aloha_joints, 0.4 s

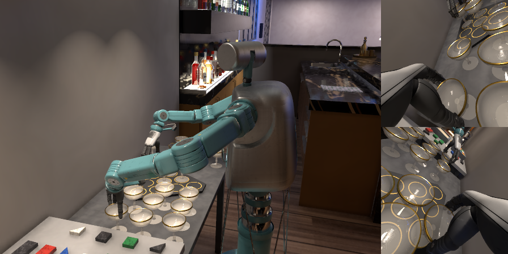R joints 63 21 -57 77 74 -67 -36, 550 -47 114, 1 0 -100, 23 97 0, 80, tips 14 0 124, 21 95 126, 4 95 125. L joints 79 73 -92 83 118 -41 -55, 503 420 103, 0 1 -100, -70 72 1, 86, tips 15 4 124, 21 -97 126, 4 -98 125. Torso joints 268. Base. Camera -66 1378 783, 26 -91 -31, -96 -28 1
[1.371, 1.282, -1.605, 1.450, 2.061, -0.714, -0.953, 0.90, 0.015, 0.004, 0.124, 0.021, -0.097, 0.126, 0.004, -0.098, 0.125, 1.103, 0.366, -0.992, 1.340, 1.289, -1.167, -0.634, 0.83, 0.014, 0.000, 0.124, 0.021, 0.095, 0.126, 0.004, 0.095, 0.125, 0.268, 0.000, 0.000, 0.000]

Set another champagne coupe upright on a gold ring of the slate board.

[1.357, 1.274, -1.604, 1.439, 2.067, -0.703, -0.965, 0.70, 0.015, -0.007, 0.126, 0.021, -0.092, 0.126, 0.004, -0.094, 0.125, 1.098, 0.364, -0.993, 1.334, 1.288, -1.161, -0.639, 0.87, 0.014, -0.001, 0.124, 0.021, 0.097, 0.126, 0.004, 0.096, 0.125, 0.268, 0.000, 0.000, 0.000]
